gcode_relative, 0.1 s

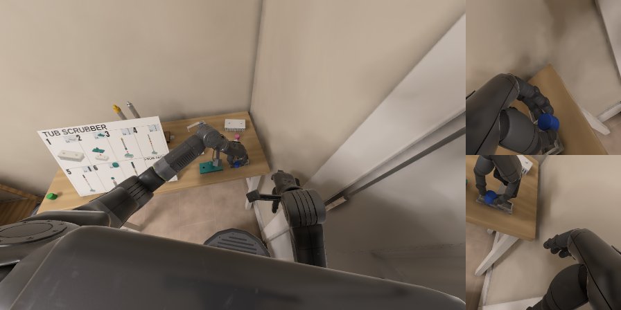R 284 -99 909, 0 0 -100, 100 0 0, 96, tips 15 -12 123, 21 106 124, 4 106 125, -13 107 122, -28 104 102. L 433 54 826, 0 0 -100, -32 95 0, 18, tips 14 -29 125, 24 -61 126, 7 -63 125, -9 -41 60, -21 -40 54. Base. Head 9 55. Camera 64 13 1433, 56 9 -82, 16 -99 0

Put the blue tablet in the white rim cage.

T1 G91 G1 X0.3 Y-0.3 Z-0.1
T2 G91 G1 X15.2 Y-10.2 Z0.9 A0.0 B0.0 C0.0 S3.2
T2 M100 (ring) -0.9 -0.9 -1.7
T2 M100 (little) -0.3 -1.2 -0.5
